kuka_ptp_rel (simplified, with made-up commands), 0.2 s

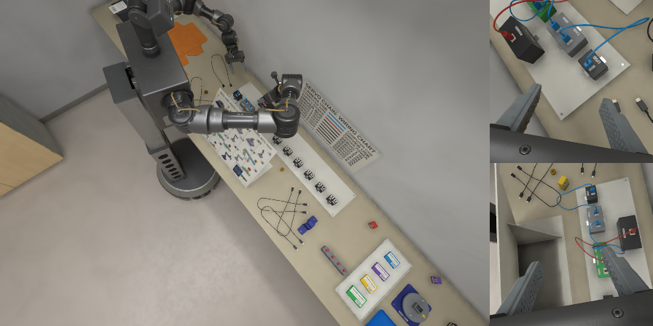R joints 100 33 -113 96 -52 32 52, 506 -148 1143, -25 46 -85, 94 32 -10, 72. L joints 57 43 -80 92 -51 -3 -3, 511 185 957, 8 -54 -84, -73 54 -42, 72. Torso joints 930. Base. Camera 32 -768 2284, 19 27 -94, 91 -41 6

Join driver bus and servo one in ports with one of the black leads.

R: PTP_REL {A1 -0.68, A2 -0.31, A3 1.24, A4 0.89, A5 2.05, A6 -3.60, A7 -0.31}
L: PTP_REL {A1 0.51, A2 -0.44, A3 -1.66, A4 -0.63, A5 0.30, A6 0.42, A7 -7.75}
